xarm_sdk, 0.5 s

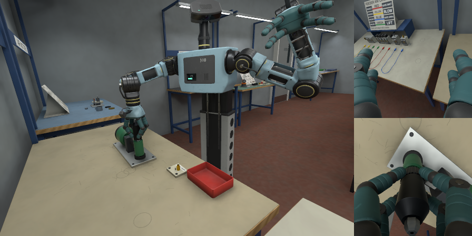R 503 -86 127, 0 0 -100, 32 -95 0, 17, tips 19 -17 130, 19 16 130, -19 9 130, -19 -12 130. L 375 455 482, 92 22 -34, 11 -95 -30, 112, tips 19 66 131, 19 -66 131, -19 -66 131, -19 66 131. Base. Camera 948 522 399, -74 -62 -27, -63 78 -6
right.set_servo_cartesian([503.3, -86.4, 127.1, -179.9, 0.2, 18.9])
right.set_gripper_position(131)
right.move_thumb(18.9, -17.2, 130.3)
right.move_index(18.6, 16.3, 130.4)
right.move_middle(-18.6, 9.4, 130.3)
right.move_ring(-18.6, -12.1, 130.3)
left.set_servo_cartesian([375.4, 455.2, 481.8, -139.0, -63.2, -31.0])
left.set_gripper_position(850)
left.move_thumb(18.6, 66.1, 131.0)
left.move_index(18.6, -66.1, 131.0)
left.move_middle(-18.6, -66.1, 131.0)
left.move_ring(-18.6, 66.1, 131.0)
base.move(0.0, 0.0, 0.0)

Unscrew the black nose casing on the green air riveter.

right.set_servo_cartesian([504.2, -86.5, 128.0, -179.6, -0.1, 91.7])
right.set_gripper_position(9)
right.move_thumb(18.7, -5.3, 125.6)
right.move_index(18.6, -2.5, 122.6)
right.move_middle(-18.6, -7.2, 122.0)
right.move_ring(-18.6, 2.6, 124.0)
left.set_servo_cartesian([375.5, 455.1, 481.8, -138.9, -63.2, -31.1])
base.move(0.0, 0.1, 0.0)
